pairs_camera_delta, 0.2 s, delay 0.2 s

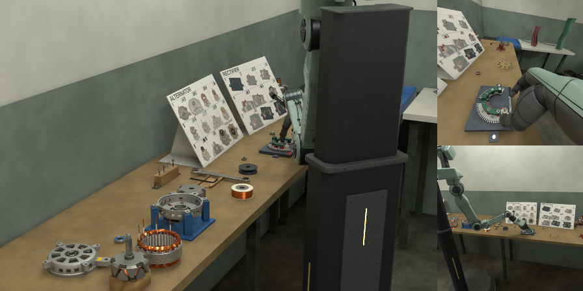R 276 -41 2650, -31 73 61, 71 -26 66, 31, tips 19 22 148, 19 91 150, 8 52 90, -13 48 80. Base. Camera 884, 0 -95 -32

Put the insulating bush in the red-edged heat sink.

position x=+1 y=-48 z=-62 rotation rx=-0.5 ry=+0.0 rz=+0.0 grip=+7 thumb thumb_x=+0 thumb_y=-5 thumb_z=+0 index index_x=+0 index_y=+5 index_z=+0 middle middle_x=+0 middle_y=+0 middle_z=+0 ring ring_x=+0 ring_y=+0 ring_z=+0 | base forward=+0 left=+0 turn_left=+0.0
